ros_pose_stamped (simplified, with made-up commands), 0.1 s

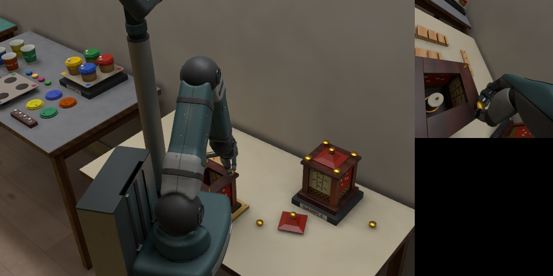R 52 508 187, 9 1 -100, -12 99 0, 16, tips 15 32 124, 24 63 125, 5 62 124. Base. Camera 430 -855 1361, -26 77 -59, 96 27 -7
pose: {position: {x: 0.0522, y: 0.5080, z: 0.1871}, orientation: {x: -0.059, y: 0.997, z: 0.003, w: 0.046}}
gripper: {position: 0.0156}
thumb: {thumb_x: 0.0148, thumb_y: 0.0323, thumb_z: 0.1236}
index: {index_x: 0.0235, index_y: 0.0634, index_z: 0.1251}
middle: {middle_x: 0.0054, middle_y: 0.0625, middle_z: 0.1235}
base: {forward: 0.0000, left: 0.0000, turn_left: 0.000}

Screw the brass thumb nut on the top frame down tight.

pose: {position: {x: 0.0525, y: 0.5093, z: 0.1869}, orientation: {x: 0.046, y: 0.998, z: 0.002, w: -0.030}}
gripper: {position: 0.0008}
thumb: {thumb_x: 0.0181, thumb_y: 0.0597, thumb_z: 0.1124}
index: {index_x: 0.0215, index_y: 0.0503, index_z: 0.1207}
middle: {middle_x: 0.0055, middle_y: 0.0523, middle_z: 0.1186}
